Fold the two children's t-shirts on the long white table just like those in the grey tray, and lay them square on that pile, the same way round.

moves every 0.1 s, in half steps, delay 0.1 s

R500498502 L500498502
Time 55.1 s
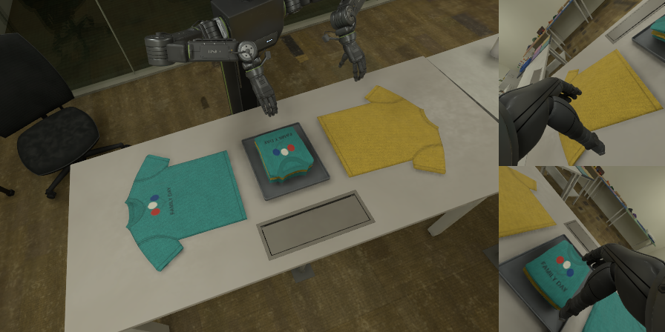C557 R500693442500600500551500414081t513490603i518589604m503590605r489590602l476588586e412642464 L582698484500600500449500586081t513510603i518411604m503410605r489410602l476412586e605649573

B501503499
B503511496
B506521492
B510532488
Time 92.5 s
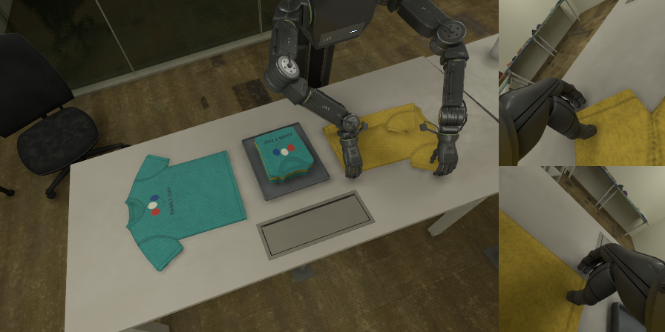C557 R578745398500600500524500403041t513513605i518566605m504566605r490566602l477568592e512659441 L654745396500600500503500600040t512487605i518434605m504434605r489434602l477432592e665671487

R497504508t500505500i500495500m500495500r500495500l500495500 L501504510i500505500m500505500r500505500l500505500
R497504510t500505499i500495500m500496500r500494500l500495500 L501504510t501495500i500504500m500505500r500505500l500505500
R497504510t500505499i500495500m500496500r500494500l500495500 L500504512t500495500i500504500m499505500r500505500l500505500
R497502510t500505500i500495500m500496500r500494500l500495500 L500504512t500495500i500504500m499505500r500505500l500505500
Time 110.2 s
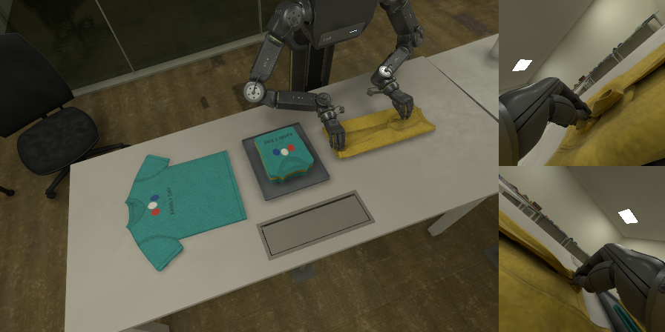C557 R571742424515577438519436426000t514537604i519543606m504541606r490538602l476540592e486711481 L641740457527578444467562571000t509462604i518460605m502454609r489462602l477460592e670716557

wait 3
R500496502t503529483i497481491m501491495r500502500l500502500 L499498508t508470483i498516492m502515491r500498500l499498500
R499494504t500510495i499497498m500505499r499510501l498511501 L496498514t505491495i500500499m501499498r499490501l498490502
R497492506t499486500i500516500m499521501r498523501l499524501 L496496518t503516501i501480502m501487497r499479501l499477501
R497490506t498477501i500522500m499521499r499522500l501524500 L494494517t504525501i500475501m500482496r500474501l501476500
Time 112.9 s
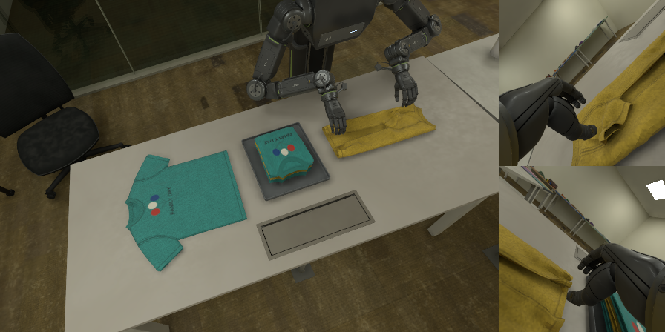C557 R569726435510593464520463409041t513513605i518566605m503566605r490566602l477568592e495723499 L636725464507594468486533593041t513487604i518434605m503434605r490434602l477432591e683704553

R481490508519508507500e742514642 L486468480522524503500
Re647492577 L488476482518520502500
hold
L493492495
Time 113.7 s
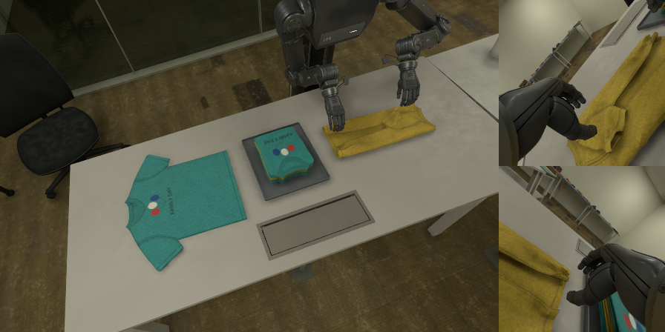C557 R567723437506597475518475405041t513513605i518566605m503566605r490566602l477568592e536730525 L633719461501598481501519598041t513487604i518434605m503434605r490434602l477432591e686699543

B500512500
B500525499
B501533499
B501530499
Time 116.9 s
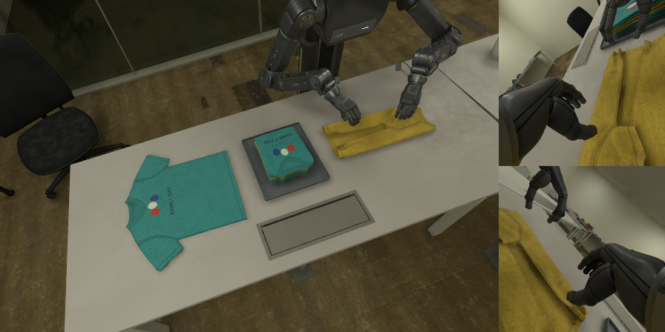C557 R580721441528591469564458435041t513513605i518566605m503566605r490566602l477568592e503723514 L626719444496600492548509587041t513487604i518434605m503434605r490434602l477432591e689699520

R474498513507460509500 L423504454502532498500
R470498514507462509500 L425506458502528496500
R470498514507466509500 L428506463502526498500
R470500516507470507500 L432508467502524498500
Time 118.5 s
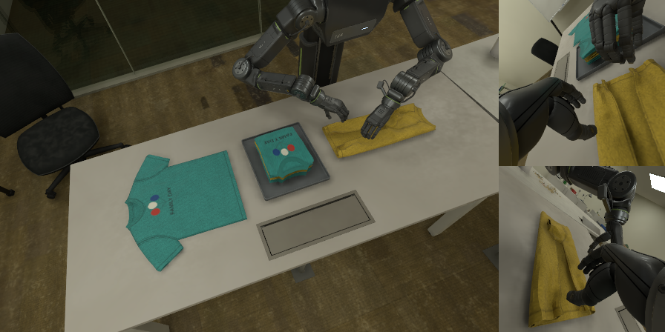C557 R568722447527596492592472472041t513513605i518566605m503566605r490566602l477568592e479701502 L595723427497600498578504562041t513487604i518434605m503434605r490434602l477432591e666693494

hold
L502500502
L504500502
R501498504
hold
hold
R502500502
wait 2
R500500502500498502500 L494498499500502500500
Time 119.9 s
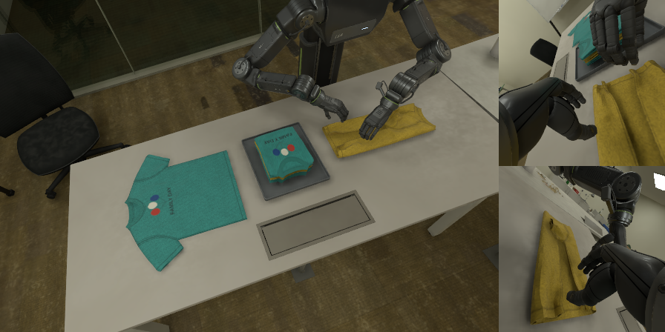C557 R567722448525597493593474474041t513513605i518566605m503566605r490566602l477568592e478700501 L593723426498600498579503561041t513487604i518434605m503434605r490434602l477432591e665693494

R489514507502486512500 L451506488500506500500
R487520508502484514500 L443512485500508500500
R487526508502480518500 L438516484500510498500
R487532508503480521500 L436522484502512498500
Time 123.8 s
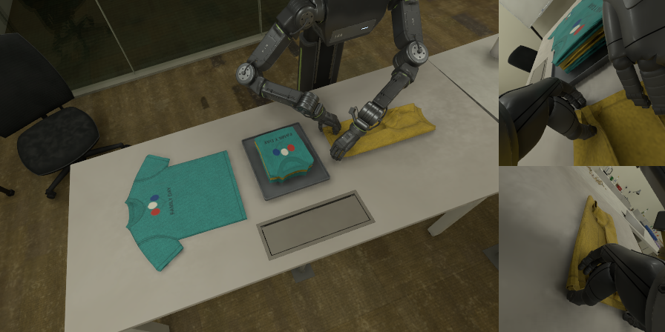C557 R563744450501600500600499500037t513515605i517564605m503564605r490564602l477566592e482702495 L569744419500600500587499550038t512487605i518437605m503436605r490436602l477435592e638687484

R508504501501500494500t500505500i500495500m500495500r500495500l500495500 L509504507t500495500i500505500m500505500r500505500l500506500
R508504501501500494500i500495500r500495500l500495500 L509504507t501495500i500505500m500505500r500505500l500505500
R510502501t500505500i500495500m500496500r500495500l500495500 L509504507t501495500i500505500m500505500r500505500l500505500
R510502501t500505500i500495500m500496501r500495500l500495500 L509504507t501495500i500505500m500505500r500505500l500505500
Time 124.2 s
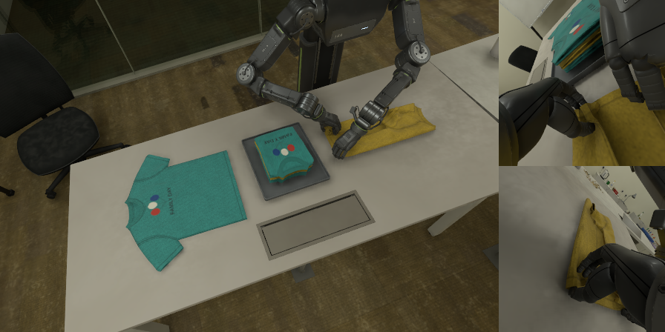C557 R564744450505600500600495500026t513520605i517558605m503558605r490558602l476559592e483702495 L571744420500600500587499550026t512481605i518443605m503442605r490442602l477442592e640687484

R510504501t500505500i500495500m500496501r500495500l500495500 L511504507t501495500i500505500m500505500r500505500l500505500
R512504502t500505500i500495500m500496501r500495500l501494500 L511504507t501495500i500505500m500505500r500505500l500505500
R512504502t500506500i500495500m500495500r500494500l501494500 L511504507t501496500i500506500m500506500r500505500l500505500
R512504502t500506499i500495500m500495500r500494500l500494500 L509504505t501496500i500506500m500506500r500505500l500505500
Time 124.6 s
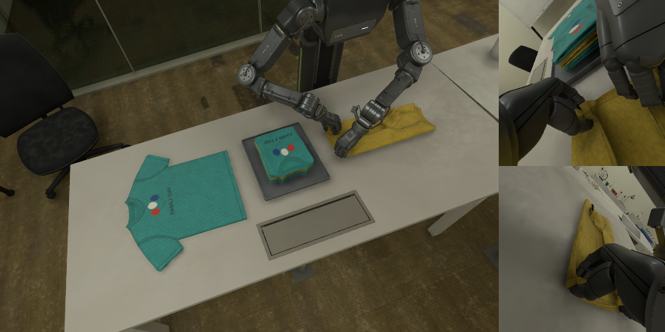C557 R565744450506600500600494500015t512524605i517552605m503552605r490552602l477553592e483703495 L572744421500600500587500550015t512476604i518448606m503448606r490448602l477448592e642688485

R510502501t500507499i500495500m500496500r500494500l500495500 L511504505t501496501i500506500m500506500r500505500l500505500
R510502501t501507499i500496500m500496500r500494500l500495500 L509504505t501496500i500506499m500506499r500506500l500505500
Rt501506500i500496500m500496501r500494500l500494500 L509504505t500496500i500507499m500506499r500506500l501505500
R506504501t501506500i500495500m500496501r500494499l500494500 L507506505t500495500i500507499m500506499r500506500l501505500
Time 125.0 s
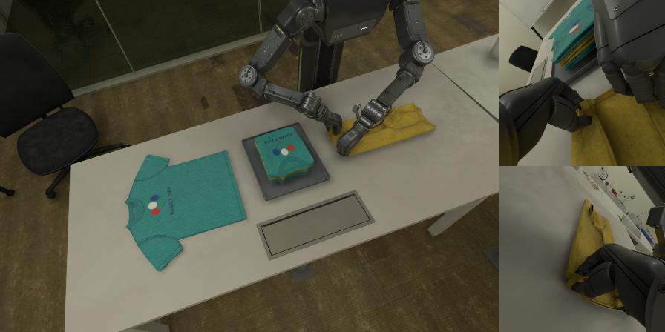C557 R567744450506600500600494500006t512528605i517547605m503547605r490545603l477546592e485704494 L573744421500600500587500550004t512471604i518454606m503454606r490455603l476455592e644688485

R504504502t501502499i500495500m500495500r500494499l500495500 Lm500506500r500506500l500505500
R504504502i500494499m500494500 L504504502t501498499m500505499
Ri500493498m500494500 Lt502483494i499511496m501507496l500502500
Rt502513497i500495498m500498499 Lt504470486i498518492m502511494
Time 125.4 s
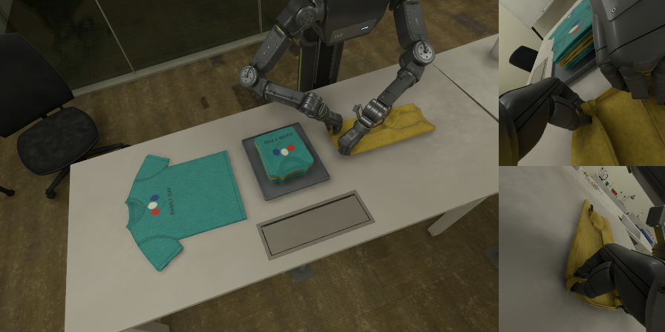C557 R568744450506600500600494500005t512525605i518543606m503542606r490539602l476540592e485705494 L574744422500600500587500550002t512471605i518457606m503457607r489461603l476460592e644688485

Rt503528490i499489495m501496496 Lt506461478i497522488m502513492
Rt506540481i498483492m501493495
Rt507542477i497481490m501490494
Ri496482490 Lm501513493
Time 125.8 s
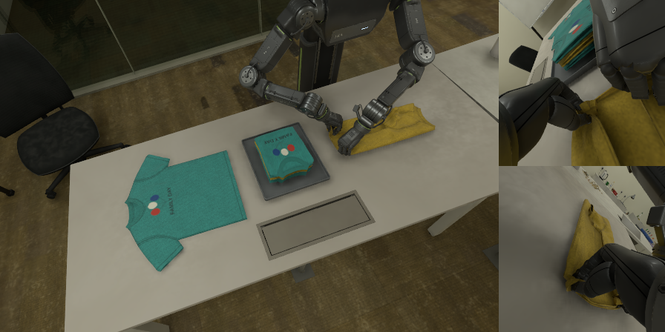C557 R568744450505600500600495500001t511528605i519541605m504542605r489539602l477540592e485705494 L574744422500600500587500550000t512469605i518457606m503457606r489461603l477460592e644688485

Ri497480489
hold
hold
R504492502 L505492505
R507482505 L507482505e515484494
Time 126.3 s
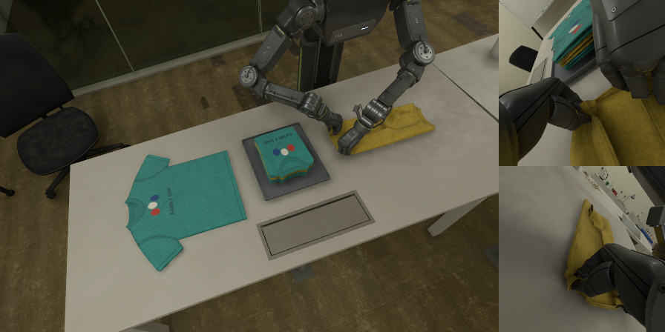C557 R568744450505600500600495500001t511529605i518542606m504543605r489540602l477540592e485705494 L574744422500600500587500550000t512469605i518457606m504457607r489461603l477460592e644688485

R509470505i497479489 L511472505e522472489
R511464505 L513464506
R513460506 L515458508
R515458506 L515458508
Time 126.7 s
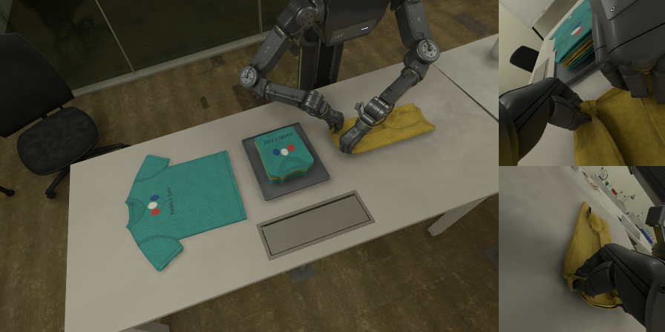C557 R569741450505600500600495500000t512530605i518543606m504543605r489539602l477540592e485704493 L575741422500600500587500550000t512469605i518457606m504457607r489461603l477460592e648685484

R519454507e503488476 L519454507
R521452509e498478467 L521452507
R525448509e497470459 L525448507
R529446510e500468456 L529446512
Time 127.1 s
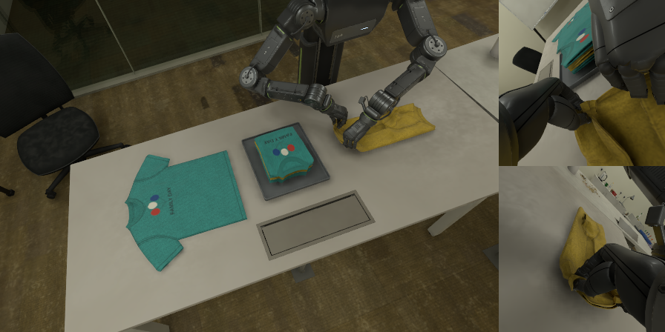C557 R571734451505600500600495500000t512530605i518543606m504543605r489539602l477540592e486702489 L578734423500600500587500550000t512469605i518457606m504457607r489461603l477460592e652682483

R533442510e506468452 L535442513
R537440513500500502500e513470449 L539440513
R545438514e522470442 L545438514500500502500
R550438517498500504500e530468435 L550436517499500504500
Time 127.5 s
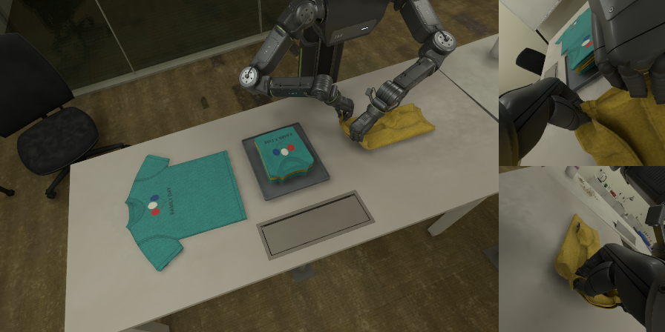C557 R576725452505600500600495500000t512530605i518543606m504543605r489539602l477540592e486697482 L583725424500600500587500550000t512469605i518457606m504457607r489461603l477460592e659678484

R558436518497500506500t506539478e542466427 L558436518499500508500
R564436520497500508500e552462422 L564436520497502510500
R570440521497500510500e567460418 L574440522496500512500e568496533
R576444524498500512500e579456415 L580444524496500512500
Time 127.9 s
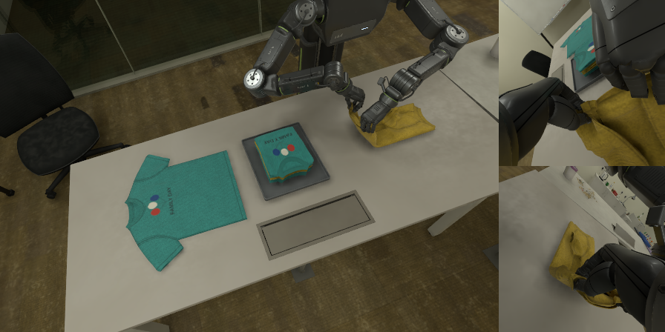C557 R585715455502600499600498500000t512530605i518543606m504543605r489539602l477540592e492692471 L591715426496600499587504550000t512469605i518457606m504457607r489461603l477460592e669674487

R584450525496500514500e592452415 L586450525498500514500
R584456525496500514500e599448422 L584456525496500516500
R562470520496500512500e578456443 L562470520
L535484513499500508500
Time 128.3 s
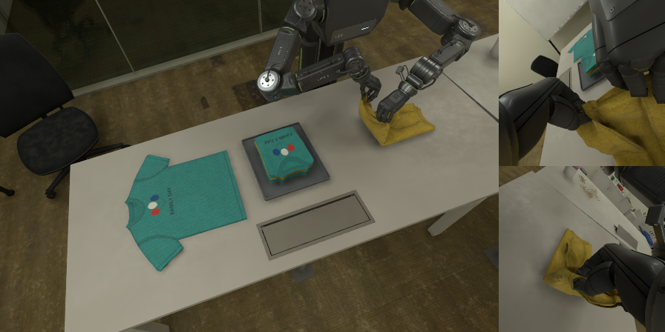C557 R597706458495600497600505500000t512530605i518543606m504543605r489539602l477540592e506684457 L604706430489599497586511549000t512469605i518457606m504457607r489461603l477460592e681674494

R511492505
hold
hold
hold
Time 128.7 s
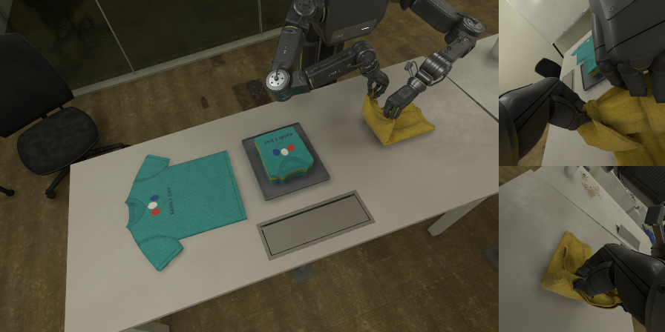C557 R602704459491600496600509500000t512530605i518543606m504543605r489539602l477540592e512681453 L608704431486599496586514549000t512469605i518457606m504456607r489461603l477460592e685674497

hold
hold
hold
hold
R529490512497500506500e539478479 L531490508497500506500
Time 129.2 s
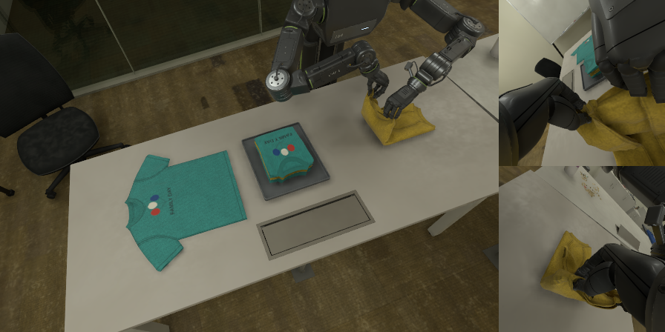C557 R602704459491600496600509500000t512530605i518543606m504543605r489539602l477540592e512681453 L608704431486599496586514549000t512469605i518457606m504456607r489461603l477460592e685674497

R560484522496500512500e578454462 L562484516496500514500
R585484529494500517500e607430451 L590484522495500520500
R597492533493500519500e618420457 L600492525495500522500
R595502532493500519500e625420470 L600504525495500524500
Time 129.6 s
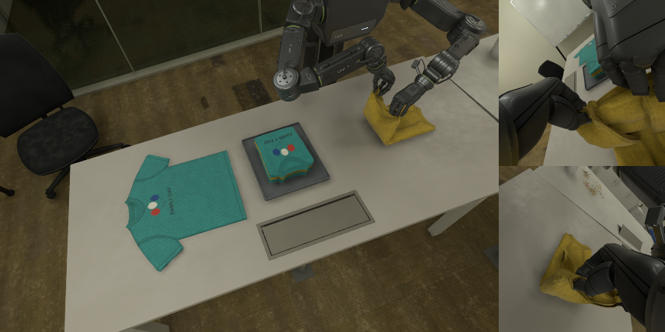C557 R608703462487599495599513500000t512530605i518543606m504543605r489539602l477540592e521675449 L615703433480598495585520549000t512469605i518457606m504456607r489461603l477460592e690675503

R591512530493500519500e625422482 L594514524493500521500
R585522529493500519500e622428493 L590524524493500521500
R581530527496500518500e613428502 L586532521495500520500
R575538526496500516500e607436512 L580538518496500518500
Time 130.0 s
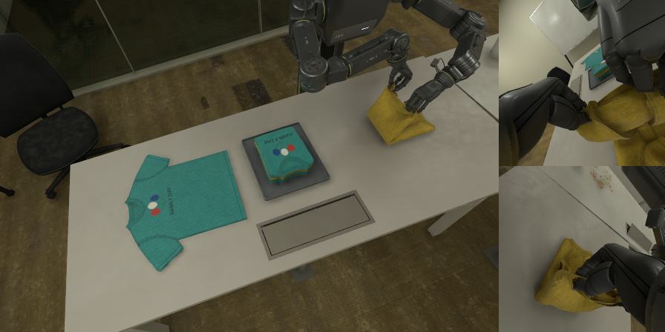C557 R623704466475596492597525499000t512530605i518543606m504543605r489539602l477540592e541663445 L631704437468594491582532548000t512469605i518457606m504456607r489461603l477460592e698680515

R570542523496500514500e600442519 L572544517496500516500
R562548520496500512500e594458524 L564548516496500516500
R556550519497500510500 L558552518496500514500
R550552517497500510500 L551552515496500512500
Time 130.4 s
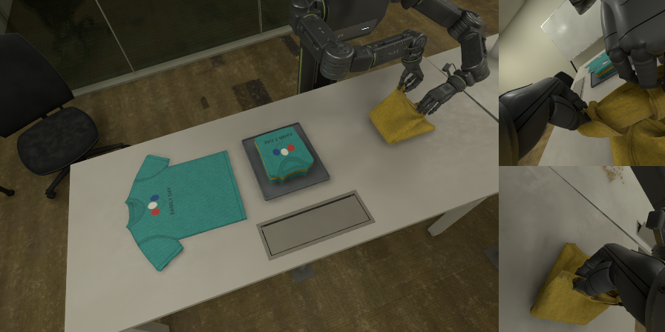C557 R635711470466594490594534499000t512530605i518543606m504543605r489539602l477540592e559653447 L643711439459590489578541547000t512469605i518457606m504456607r489461603l477460592e701685524

R544552516497500508500e559538524 L545552514497500508500e496520514
R537552513497500506500e548556522 L539552511499500506500e494520515
R531550512e538566521 L533550510499500504500
R527548512500500502500e530558520 L527548510499500504500
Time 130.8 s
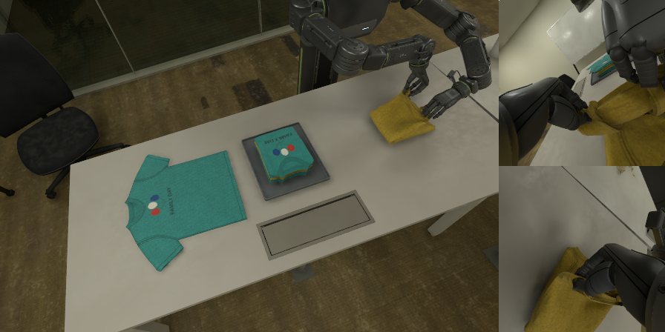C557 R643719472461591488592539498000t512530605i518543606m504543605r489539602l477540592e569656451 L651719441454588488575546546000t512469605i518457606m504456607r489461603l477460592e701689528

R523546509e528550520 L523544509
R519544508e522550519 L519542508
R515540508500500500500e516554518 L515540506
R511538505 L513538506
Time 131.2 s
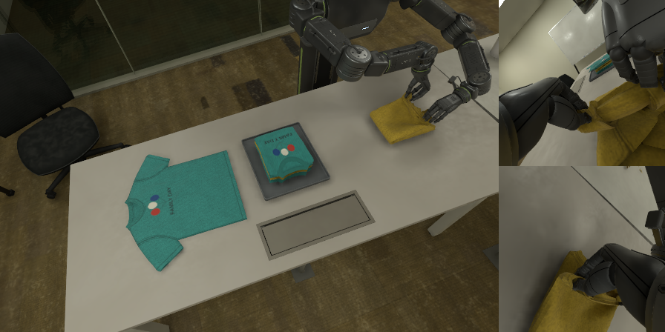C557 R648727473460591488592540498000t512530605i518543606m504543605r489539602l477540592e574665455 L656727443452587488574548546000t512469605i518457606m504456607r489461603l477460592e699692530

R509536505 L509534505
R507534505 L510532503
R507530505e508530513 L508530503
R505522505e507524511 L506522503
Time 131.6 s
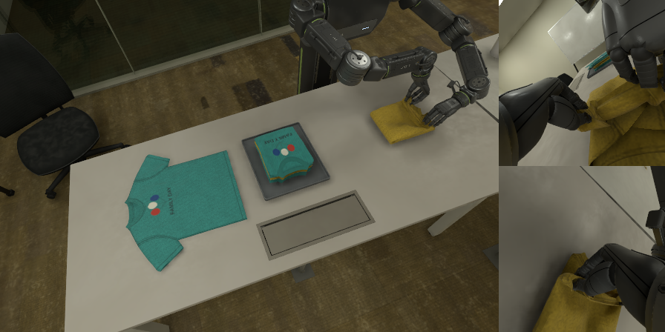C557 R650733474460591488591540498000t512530605i518543606m504543605r489539602l477540592e575671457 L658733443452587488574548546000t512469605i518457606m504456607r489461603l477460592e698694530

Re503516506
hold
hold
hold
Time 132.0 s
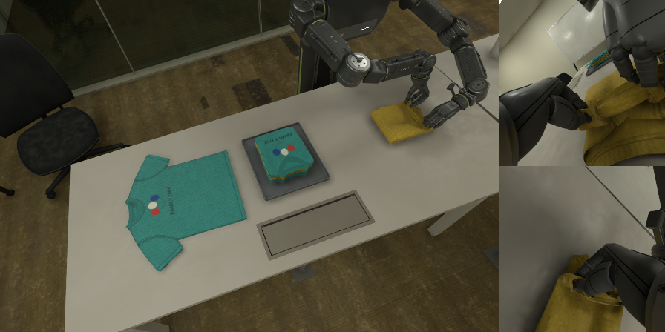C557 R651736474460591488592540498000t512530605i518543606m504543605r489539602l477540592e576674458 L659736444452587488575548546000t512469605i518457606m504456607r489461603l477460592e697695530

hold
hold
R496498501 L496498501
R494498499 L494498499
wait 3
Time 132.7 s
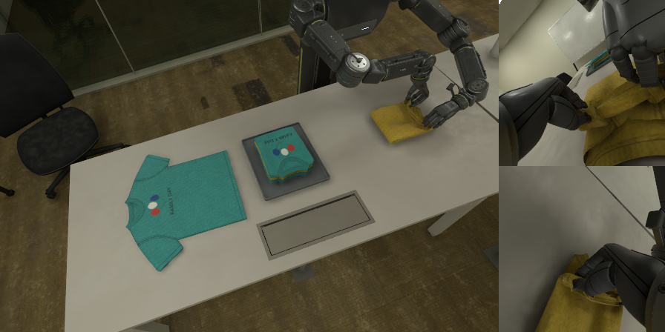C557 R650736474460591488592540498000t512530605i518543606m504543605r489539602l477540592e576674458 L658736443452587488575548546000t512469605i518457606m504456607r489461603l477460592e697695530

R498498502
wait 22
R500500502498500504500 L500498502498500502500
R504502502497500506500 L504500502497500506500
R510506503496500512500 L509504505497500510500
R516508504496500516500 L515508506496500514500
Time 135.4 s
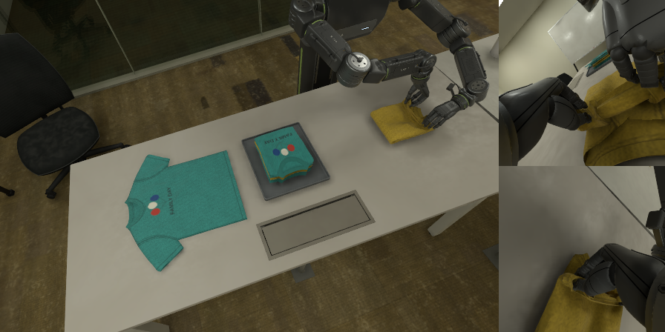C557 R650736474459590487591541497000t512530605i518543606m504543605r489539602l477540592e577674458 L659736444451586487574549546000t512469605i518457606m504456607r489461603l477460592e697695530

R520510505495500520500 L517510506496500516500
R519510507495500520500 L517512506496500516500
R515508506496500518500 L513508506496500514500
R509504505496500514500 L509506505497500510500
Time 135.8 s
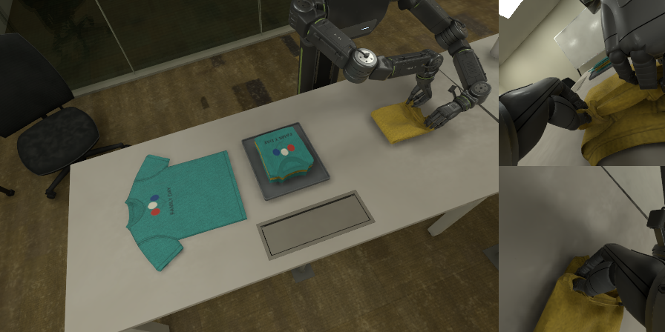C557 R653738475450585485586550496000t512530605i518543606m504543605r489539602l477540592e584674463 L661738444444582485570556545000t512469605i518457606m504456607r489461603l477460592e696698530

hold
R502500502 L502500502
hold
hold
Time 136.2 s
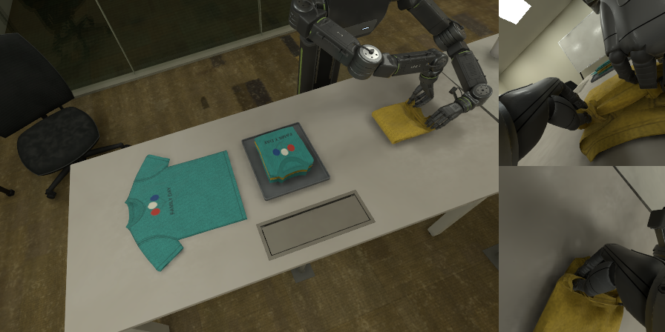C557 R655738475445582484583555496000t512530605i518543606m504543605r490539602l477540592e588674467 L663738445441579484567559544000t512468605i518457606m504456607r489461603l477460592e695699530

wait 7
Lt505464479
R498498502t505533483i498483492m500492496r499502501l499502500 L500498502t504469484i498518492m500510494r500498500l499497501
R500496502500500498500t502512494i499500498m500505499r499510501l498512502 Lt502489495i500499499m499495498r499488501l497488502
Rt501490499i500518500m500519501r498525502l499522501 L504496502t500513500i500483500m500485499r499478500l499477501
R502494502t501482500i500522500m501522501r499525501l501522500 L504496502t500520500i500478499m501483499r499476499l501477500
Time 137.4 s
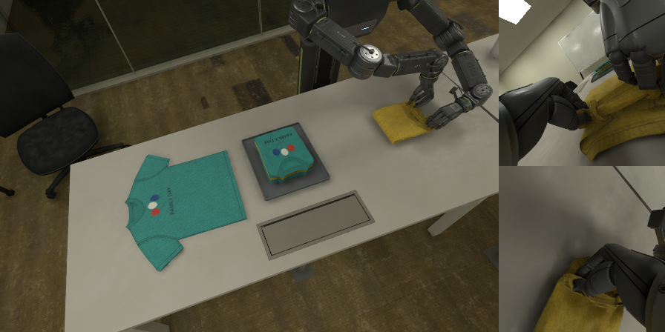C557 R655738475445582484583555496001t511531605i518543606m503545605r489542603l475543593e588674467 L663738445441579484567559544000t512469604i518457606m503455606r489458603l475457593e695699530

R504494502501500496500t502478501i500521499m501518500r501516499 L506494503t500522500i499478497m501486499r501483499l502486499
R506494503t501487500i500511499m500508499r502506498 L508494503t500512500i500488499m500490500r501492499l502494499
R506494503501500494500t500496500i500503500m500502499l501504499 L510492503t500503500i500496500l501496499
R507492505501500492500m500499500 L511492505m500497500l501497499
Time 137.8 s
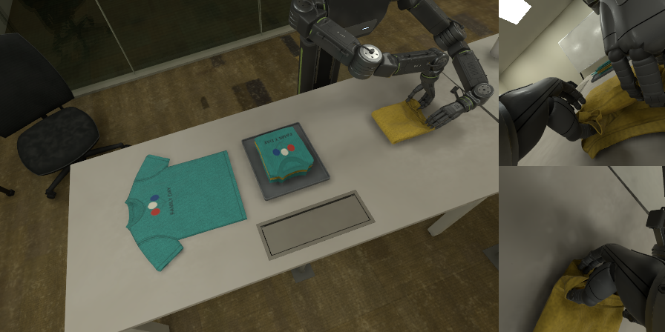C557 R656738475446583484584554496042t513512605i518566605m504567605r489565603l476565593e588674467 L664738445441579484567559544040t512488604i517434605m504437605r489434602l476435593e695698530

R509492505501500490500 L513492506i500501500
R511492505501500490500i500499500 L515492506
R514490504503500490500 L517490506
R514488504504500488500 L519488507502500498500
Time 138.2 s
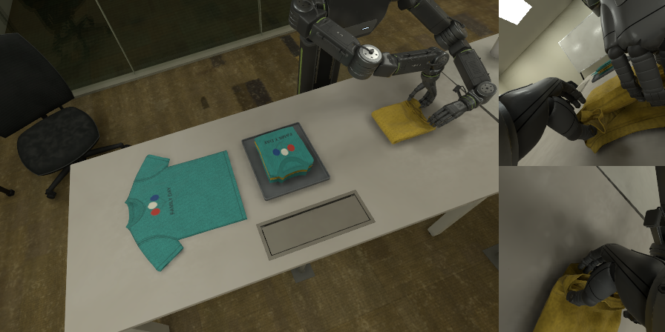C557 R658737476450585485587550496041t513512605i518566606m504566605r490566602l477568592e588674467 L666737446441579484567559544041t512488604i518434605m503434605r489434602l477432592e696698530

R517486506504500486500 L521486509503500494500
R517484506504500486500 L521484509503500492500
R517482508504500484500 L519482508501500490500
R513478506504500484500 L517478506501500490500
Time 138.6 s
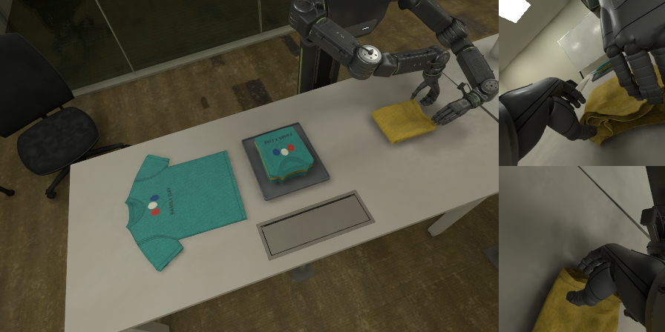C557 R661735477456589487590544497041t513512605i518566606m504566605r490566602l477568592e587673466 L670735447442580485569557545041t512487604i518434605m503434605r489434602l477432592e697696531

R507476505504500482500 L510476503504500484500
R500472502505500478500 L502472502505500478500
R494468499505500476500 L496466501507500475500e524464505
R492464499505500474500 L492462499508500471500e524458503
